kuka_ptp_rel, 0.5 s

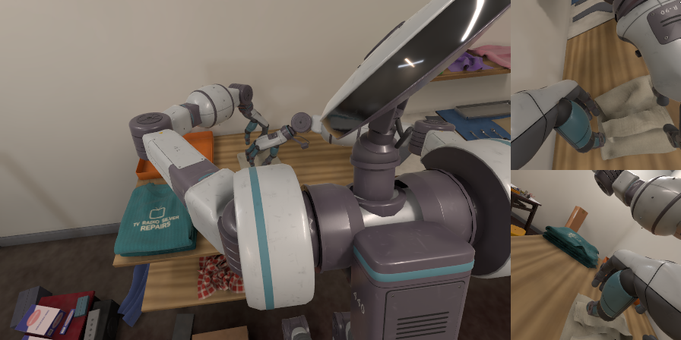R joints 90 29 -82 95 106 -38 -48, 652 160 873, 0 37 -93, -4 93 37, 34, tips 22 31 153, 30 85 155, 6 86 154. L joints 109 37 -96 79 95 -64 -29, 803 166 875, -13 32 -94, -34 88 34, 40, tips 21 -28 153, 30 -88 155, 6 -88 155. Torso joints 455. Base. Camera -178 213 1660, 71 -3 -71, -11 -99 -6

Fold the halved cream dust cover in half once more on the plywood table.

R: PTP_REL {A1 -2.61, A2 1.29, A3 1.98, A4 -0.56, A5 3.85, A6 0.37, A7 -5.82}
R: GRIP(28.0)
R: SET_thumb({thumb_x 0.0, thumb_y 3.1, thumb_z -0.7})
R: SET_index({index_x -0.1, index_y -2.2, index_z -0.5})
R: SET_middle({middle_x 0.0, middle_y -2.1, middle_z -0.5})
L: PTP_REL {A1 0.77, A2 -2.27, A3 -1.63, A4 -0.39, A5 -1.72, A6 -2.53, A7 1.43}
L: GRIP(40.2)
SET_torso({t1 -1.5})
